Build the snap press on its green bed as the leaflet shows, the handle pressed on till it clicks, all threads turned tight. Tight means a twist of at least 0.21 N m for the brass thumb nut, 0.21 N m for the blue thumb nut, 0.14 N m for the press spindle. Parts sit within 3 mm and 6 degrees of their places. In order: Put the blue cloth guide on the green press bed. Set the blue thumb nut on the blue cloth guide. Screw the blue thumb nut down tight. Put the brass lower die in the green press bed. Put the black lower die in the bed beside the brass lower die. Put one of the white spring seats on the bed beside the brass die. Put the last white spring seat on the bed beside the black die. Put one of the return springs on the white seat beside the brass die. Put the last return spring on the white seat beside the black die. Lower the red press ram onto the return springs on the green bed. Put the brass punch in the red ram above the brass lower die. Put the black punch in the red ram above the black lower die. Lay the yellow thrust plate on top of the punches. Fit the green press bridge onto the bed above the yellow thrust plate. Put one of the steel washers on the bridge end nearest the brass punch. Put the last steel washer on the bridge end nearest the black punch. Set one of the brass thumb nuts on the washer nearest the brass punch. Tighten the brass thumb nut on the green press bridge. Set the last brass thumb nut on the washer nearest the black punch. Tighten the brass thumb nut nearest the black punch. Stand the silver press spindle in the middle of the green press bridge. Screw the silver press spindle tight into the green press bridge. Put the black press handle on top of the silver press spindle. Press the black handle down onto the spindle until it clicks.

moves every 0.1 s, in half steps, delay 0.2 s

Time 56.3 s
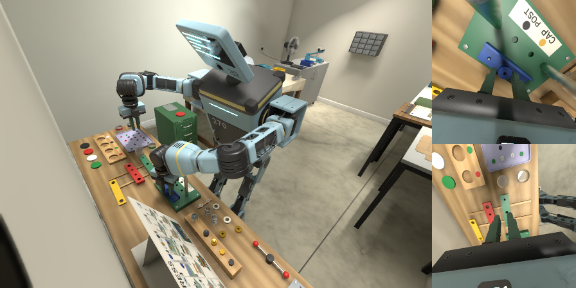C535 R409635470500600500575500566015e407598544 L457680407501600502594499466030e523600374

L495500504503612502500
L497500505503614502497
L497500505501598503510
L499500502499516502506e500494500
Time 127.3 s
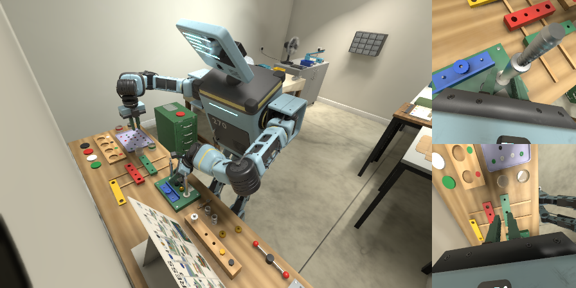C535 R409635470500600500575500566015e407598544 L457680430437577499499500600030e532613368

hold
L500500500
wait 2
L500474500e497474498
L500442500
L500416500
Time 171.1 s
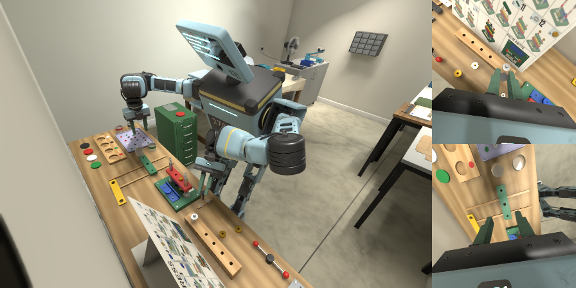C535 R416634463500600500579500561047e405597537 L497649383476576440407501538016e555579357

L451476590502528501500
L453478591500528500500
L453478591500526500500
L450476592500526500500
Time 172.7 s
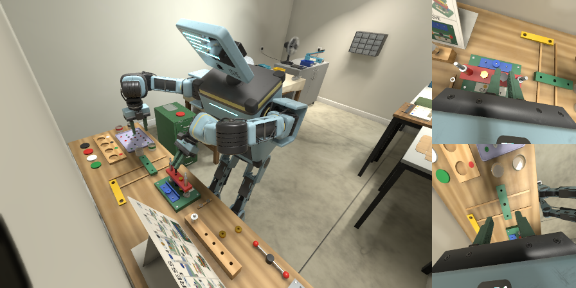C535 R416634463500600500579500561047e405597537 L464653422451577458435500576016e520582379

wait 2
L499504497
L499508494
L498510496
L498512499
L500512500
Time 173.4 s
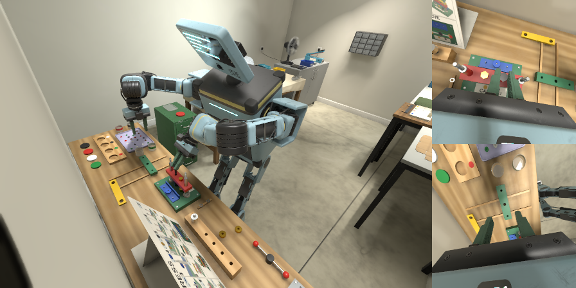C535 R416634463500600500579500561047e405597537 L464654421451577458435500576016e520582379

L500508500
L500504500
hold
hold
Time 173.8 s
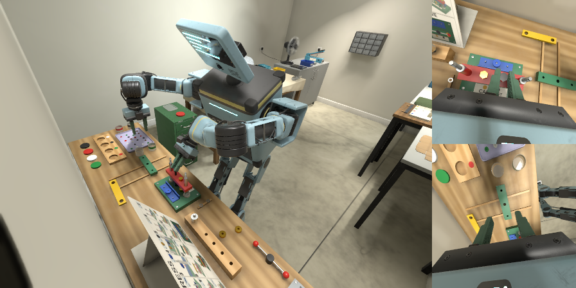C535 R416634463500600500579500561047e405597537 L464657421451577458435500576016e520584379

hold
L500512500
L501524498
L500526500
L500520500
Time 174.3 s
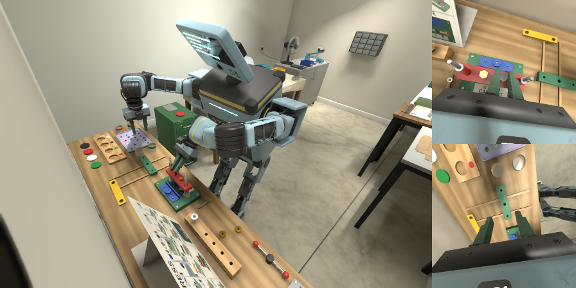C535 R416634463500600500579500561047e405597537 L464659421451577458435500576016e519585379

L500514500
L500512500500500500510
L500506500500500500509
L500502500
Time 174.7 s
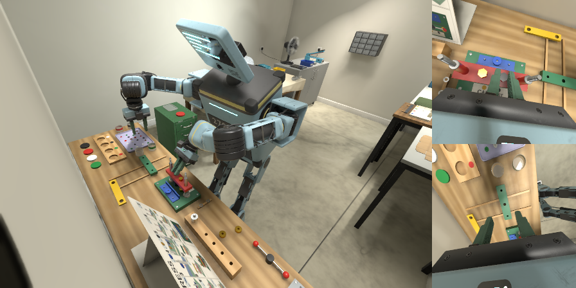C535 R416634463500600500579500561047e405597537 L464663421451577458435500576016e519588379

hold
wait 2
R493512481 L502476501
R487526461 L504452498501500498500
R480540442 L510432488504500498500
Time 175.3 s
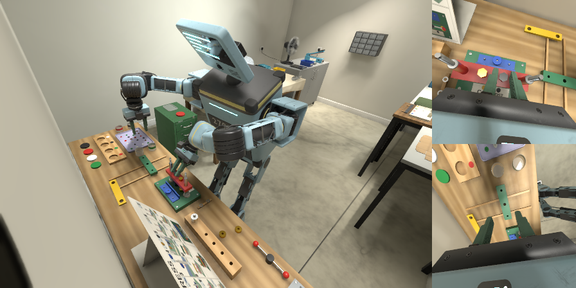C535 R416634463500600500579500561047e405597537 L464663421451577458435500576025e518588379

R475550429e494512436 L522422474506500494500
R474552423 L541430460509500489500
R475550422499502502500 L554448447513500484500e587456447
R475552422 L562470438514500483500
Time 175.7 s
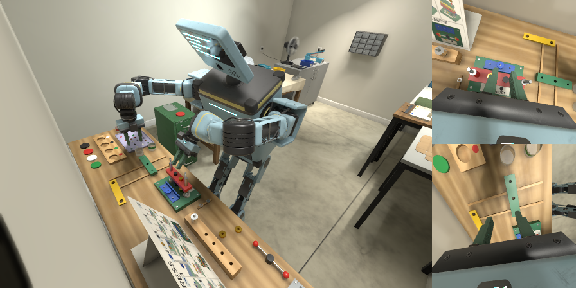C535 R411644449501600500579499561047e404599526 L468647417454580461435500576025e525579375

R472552422 L567484434516500482500
R472554422 L570494433518500480500
R472552422 L570492433516500479500
R474552423 L571492434516500479500
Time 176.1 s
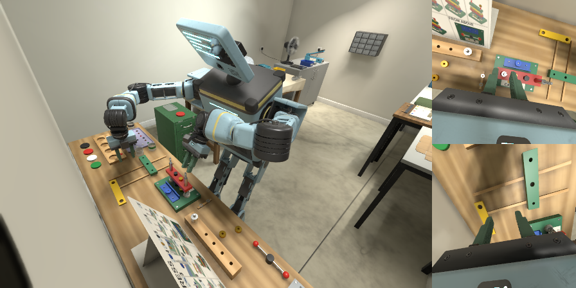C535 R405655432501600500580499560047e405604510 L482641403465589471436499576025e546573363

R474552423 L572492433516498482500
R477550433 L571492431516498482500
R482548448501500503500 L571490431516500479500e593508493
R488540471 L570490433516500479500e584506500
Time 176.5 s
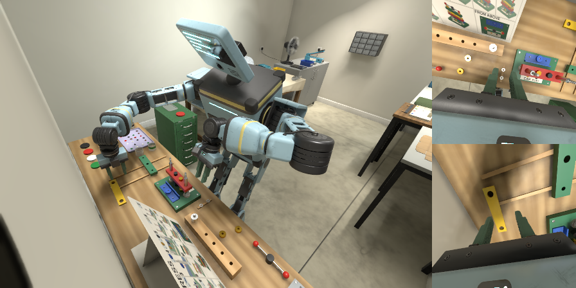C535 R399667415500600500580500560047e410609493 L498639388478596482435499576025e570576355

R497528491 L569490435515500481500
R498516499 L564490442514500483500
R500508500 L555492448513500484500
L539496461508500488500
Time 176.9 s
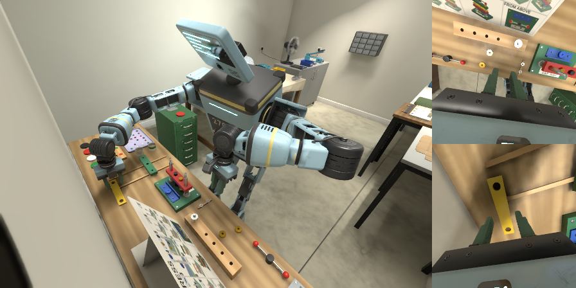C535 R397674410499600500580500560047e414613484 L513637373492600494435499576025e590579355

L524498478505500492500
L511498490
hold
hold
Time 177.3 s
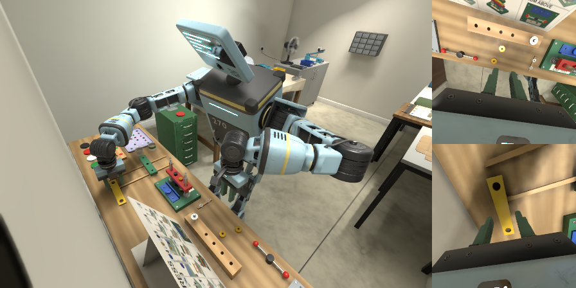C535 R397675410499600500580501560047e414613484 L521636366500600501435499576025e597581355

R499512497503500502500
R498526496509500504500
R499536497509500504500
R498536499505500503500
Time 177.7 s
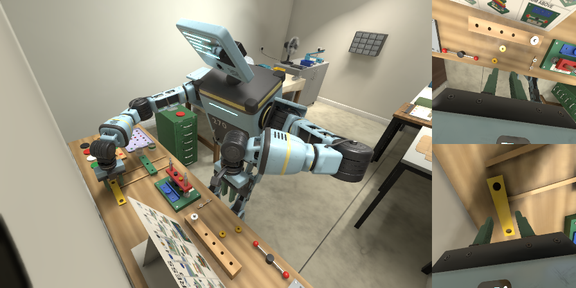C535 R397677409498600502580500560047e415614483 L521636366500600500435500576025e597581355

R499530502
R502518501
R500508500
hold
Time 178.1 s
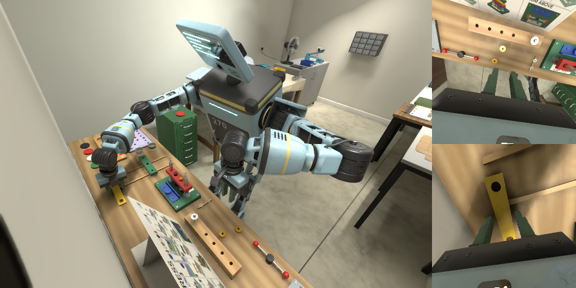C535 R397684409497600506580499560047e418617479 L521636366500600500435500576025e597581355

hold
R500500500500500500477
hold
hold
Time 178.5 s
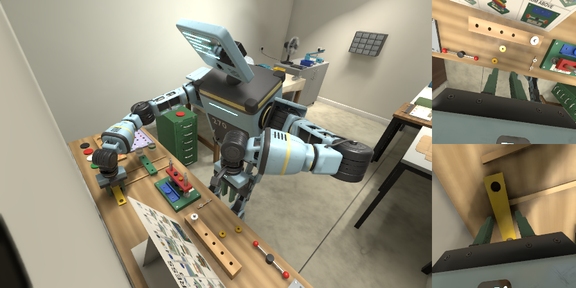C535 R397684409496600506580499560047e418617479 L521636366500600500435500576025e597581355

hold
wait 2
R504474501500500500490e492480505
R513446502
R540432505499498502500
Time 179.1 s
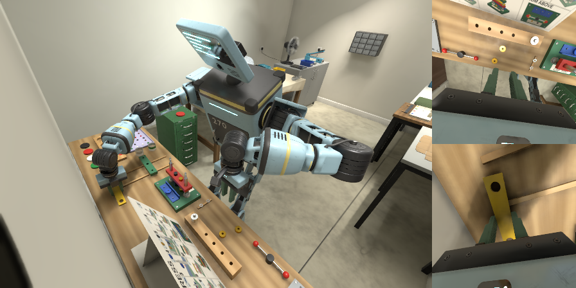C535 R397684409496600506580499560031e418617479 L521636366500600500435500576025e597581355

R572434511498498499500
R587434513497498498500
R590438516497496498500
R591442514e491476511
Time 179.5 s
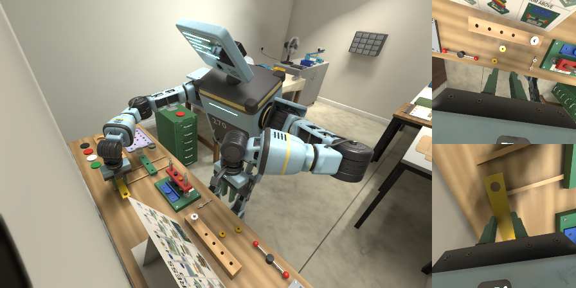C535 R406672410496600505580500561031e414611484 L521636366500600500435500576025e597581355

R591442514499498497500e496474499
R593442515499496497500e499478497
R594440513497496498500e503480492
R592440512497498498500e504478486
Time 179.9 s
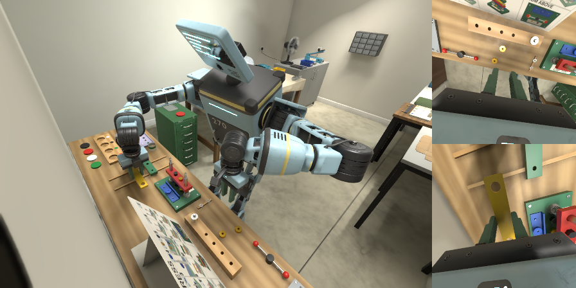C535 R426659414497600503578500562031e411607487 L521636366500600500435500576025e597581355

R591442514498498496500e508478481
R588446512e511478476
R576454511498496499500e512478474
R551482507
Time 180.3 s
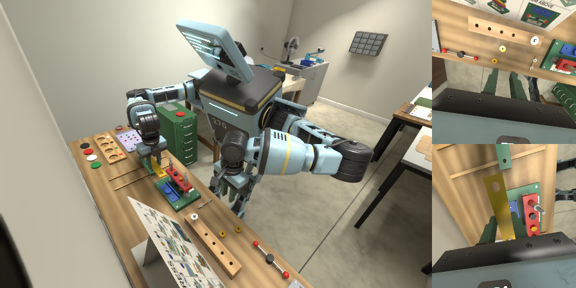C535 R446647417499600501577500564031e412602484 L521636366500600500435500576025e597581355

R522504503
R507512500
R503508499
R500502500
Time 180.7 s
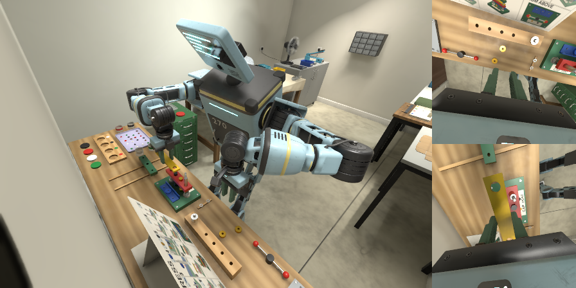C535 R458642419499600500576501566031e414600480 L521636366500600500435500576025e597581355

hold
hold
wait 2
R519498496499500497500
R540500493
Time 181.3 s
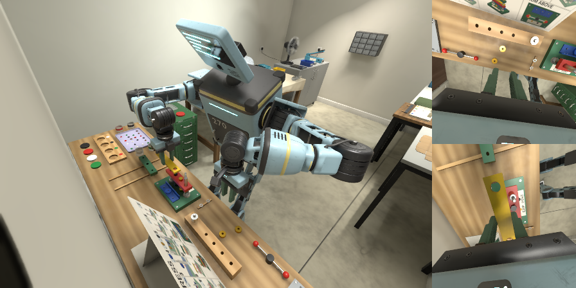C535 R458643419499600500575500566031e414601480 L521636366500600500435500576025e597581355

R550506492
R549514491
R530528494498500499500
R510538499
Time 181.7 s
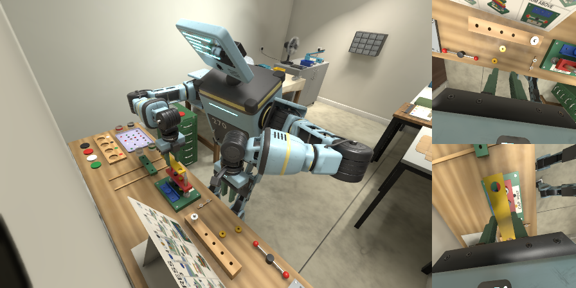C535 R465644418500600500576500566031e417601476 L521636366500600500435500576025e597581355

R501532503
R500520500
R500514500
R500510500
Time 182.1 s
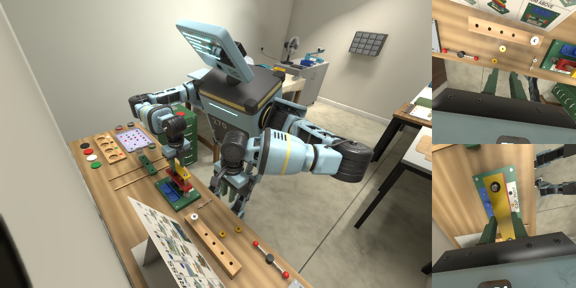C535 R469651417501600499576500565031e418606475 L521636366500600500435500576025e597581355

R500504500
hold
hold
R500510500
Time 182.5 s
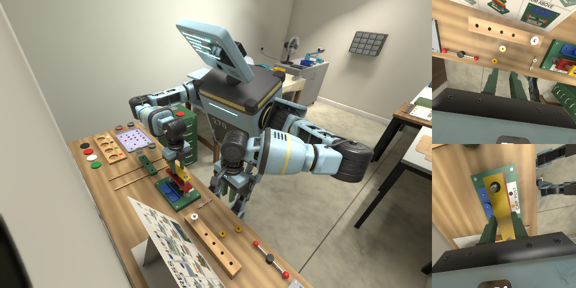C535 R469654417501600499576500566031e418607475 L521636366500600500435500576025e597581355

R500522500
R502526501
R500520500
R500514500
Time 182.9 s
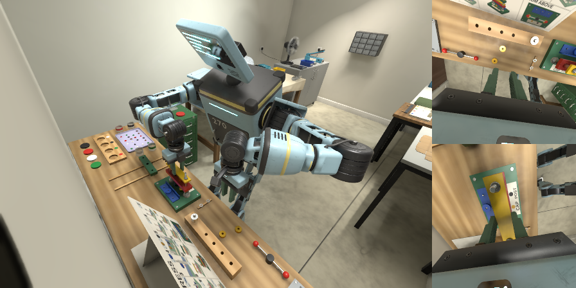C535 R469656417501600500576500566031e418609475 L521636366500600500435500576025e597581355

R500510500500500500510
R500506500500500500509
hold
hold
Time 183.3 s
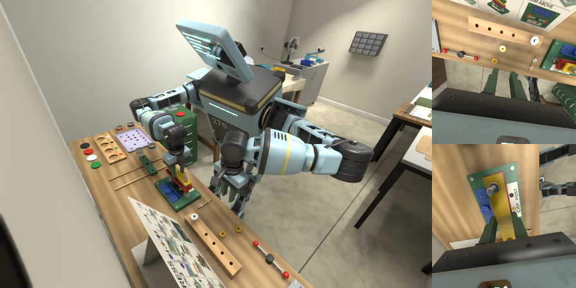C535 R469660417501600499576500566037e419611475 L521636366500600500435500576025e597581355

hold
hold
R500476500e499480497
R500448500e498466496
R496424502e497456498
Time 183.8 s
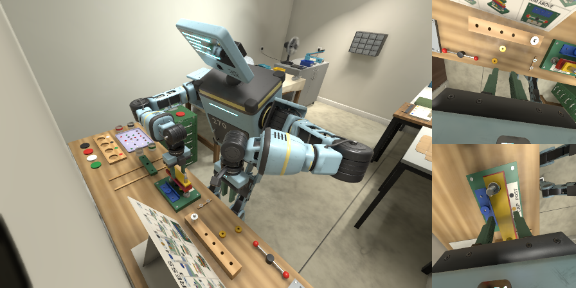C535 R469660417501600500576499566040e419611475 L521636366500600500435500576025e597581355

R490414508501502498512
R469422525
R448448543502502501500
R435488553
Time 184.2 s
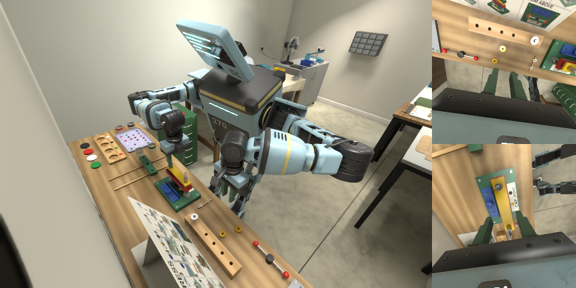C535 R467643418502600499576499565052e418602475 L521636366500600500435500576025e597581355

R430522557500502500500
R430542557
R431546558502502501500
R432546556e478516586
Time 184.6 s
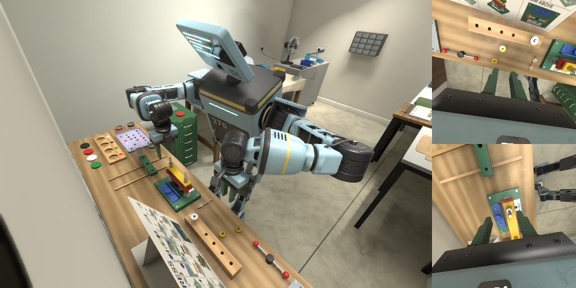C535 R452642430501600499577500564052e410601490 L521636366500600500435500576025e597581355

R432546556502502501500e483512589
R432546556
R432546556500502500500
R432548556500504500500
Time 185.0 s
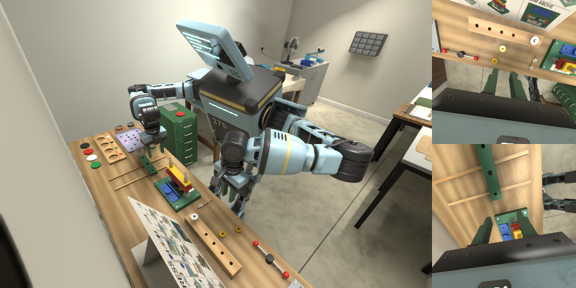C535 R437653443501600500578500563052e405605509 L521636366500600500435500576025e597581355

R435550553
R452560541
R471566526
R486552510
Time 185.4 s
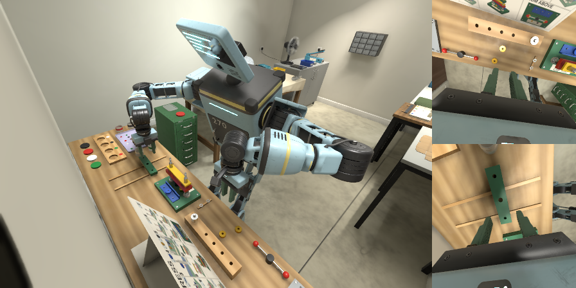C535 R423664454501600500579500561052e405609527 L521636366500600500435500576025e597581355

R496532502
R500516500
R500508500
hold
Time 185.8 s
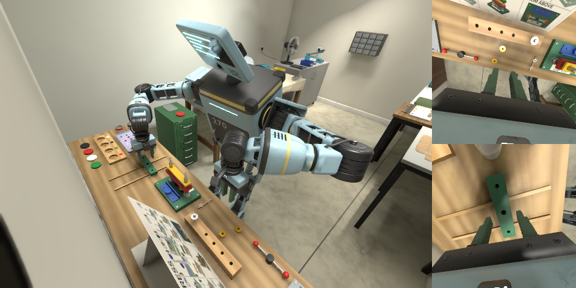C535 R420674457500600500579500561052e406613532 L521636366500600500435500576025e597581355

hold
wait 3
R501516498
R501530498e500506493
R501536498
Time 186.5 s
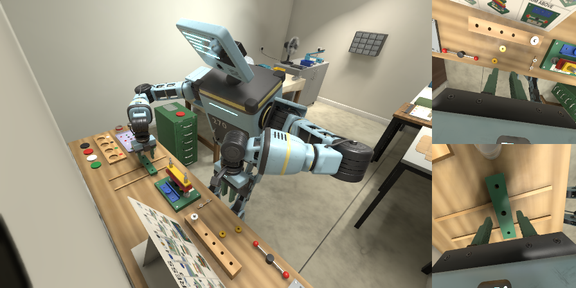C535 R420674457500600500579500561052e406613532 L521636366500600500435500576025e597581355

R499534497500502500500
R500528500
R502522501
hold
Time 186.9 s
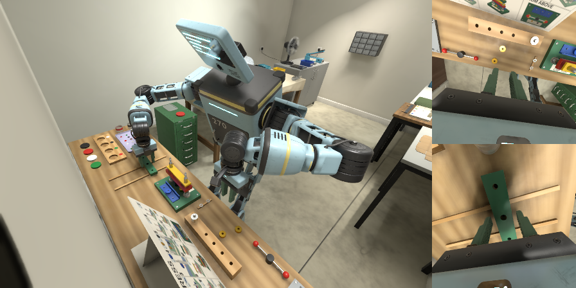C535 R420681456500600500579500561052e406615531 L521636366500600500435500576025e597581355

hold
R498500499500500500477
hold
R500500500
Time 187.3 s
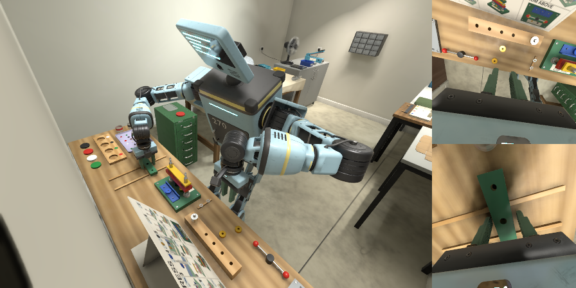C535 R420684456500600500580500561052e406617530 L521636366500600500435500576025e597581355

hold
hold
hold
R499476502
R500448500
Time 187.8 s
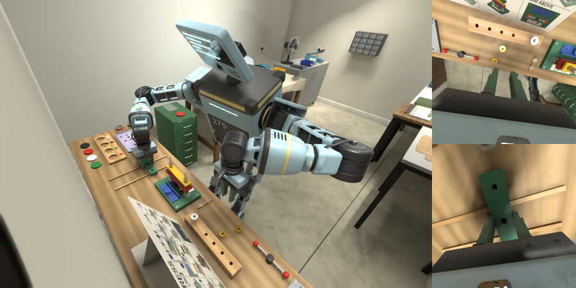C535 R420684456500600500580500561038e406617530 L521636366500600500435500576025e597581355

R502416494
R509396489
R519394479e492462476
R531404467500498500500e491464458
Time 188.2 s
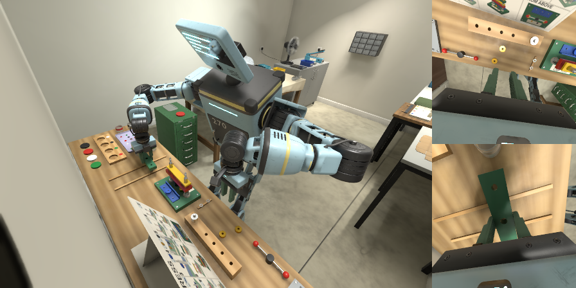C535 R421672456500600500580499561038e406613531 L520636366500600500435500576025e597581355

R543418456e493472441
R552430446499496502500e497478427 Le502494501
R559442438e502480416
R565452437500498500500e508480410
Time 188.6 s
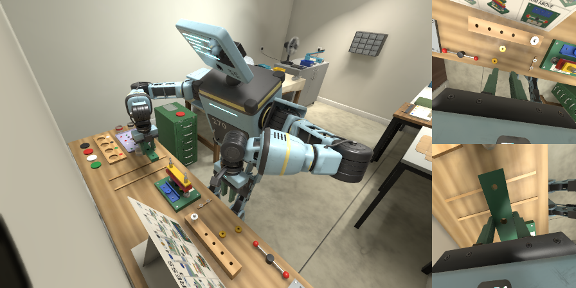C535 R428653448500600500579499562038e404606523 L521636366500600500435500576025e597581355

R566456435500496500500e514482409
R565454433e521478406
R567456434498498499500e526476409
R565460437498496499500e530478417
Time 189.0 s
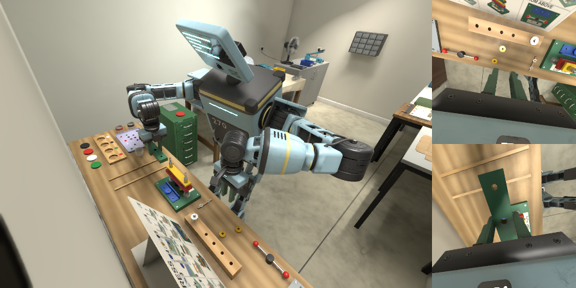C535 R442643434500600500577500564038e406602503 L521636366500600500435500576025e597580355

R557482446e531488430
R546506456500498500500e526500445
R525520476e515510469
R509520494e504512493
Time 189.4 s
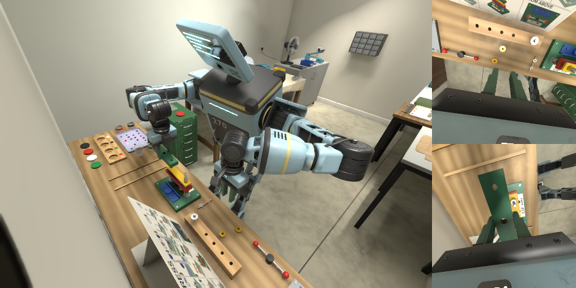C535 R456638421500600500576500565038e412598485 L521636366500600500435500576025e597580355

R502512501e499506502
R499504502e499502502
Re499500502
hold
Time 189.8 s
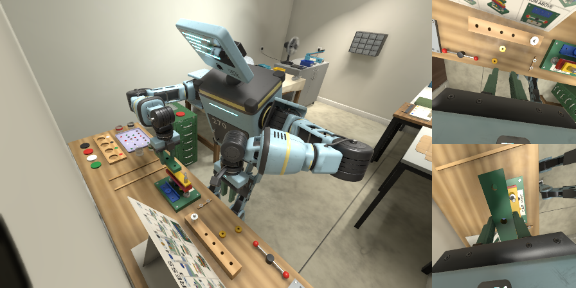C535 R458643419500600500576500565038e414601481 L520636366500600500435500576025e597580355

hold
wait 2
R518496498
R537496495499500502500
R546496492
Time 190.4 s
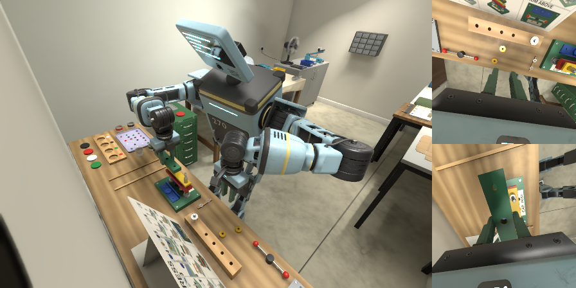C535 R458643419500600500576500565038e414601481 L521636366500600500435500576025e597580355

R544494491
R533498493
R518502498
R507506500
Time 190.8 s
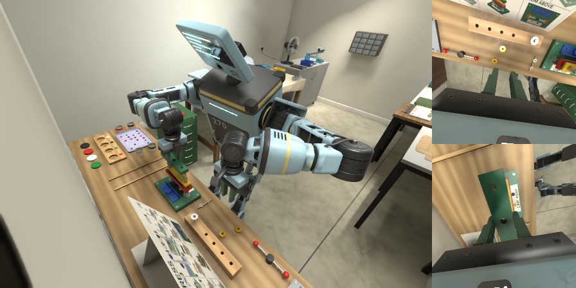C535 R466643417500600500576500565038e418601475 L521636366500600500435500576025e597580355

R502506501
R502508501
R500506500
R500502500
